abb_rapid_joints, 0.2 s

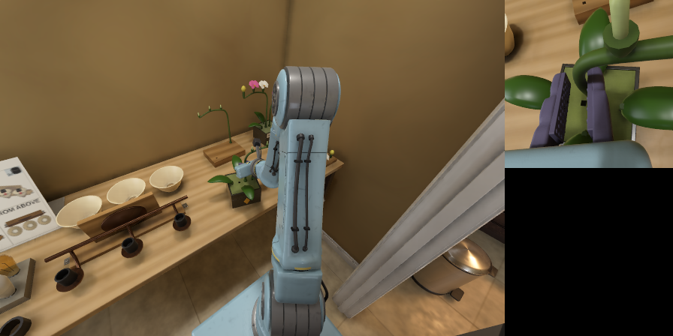R joints 38 25 5 137 128 57 -3, 520 -193 187, 91 -3 -42, -5 -100 -4, 18. Torso joints 480. Camera 9 136 696, 61 -43 -66, -58 -82 0
MoveAbsJ [37.8,25.0,5.3,137.3,127.6,57.5,-3.2], vmax, fine, tool0;
g_MoveTo 18.0;
Set_torso [480.4];

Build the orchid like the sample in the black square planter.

MoveAbsJ [38.0,24.9,5.3,137.4,127.3,57.6,-3.1], vmax, fine, tool0;
